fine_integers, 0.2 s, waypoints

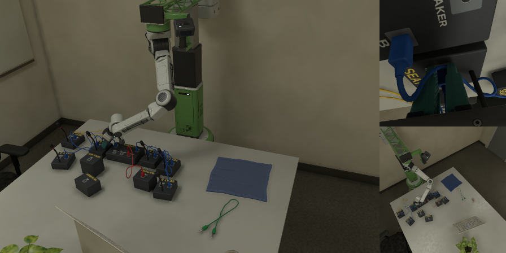R 675 -256 68, -1 -53 -85, 100 -2 0, 14. Base. Camera 2226 953 1314, -79 -33 -51, -36 93 -3
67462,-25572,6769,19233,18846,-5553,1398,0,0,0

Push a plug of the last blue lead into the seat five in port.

67480,-25560,6737,19283,18905,-5465,3398,0,6,-1
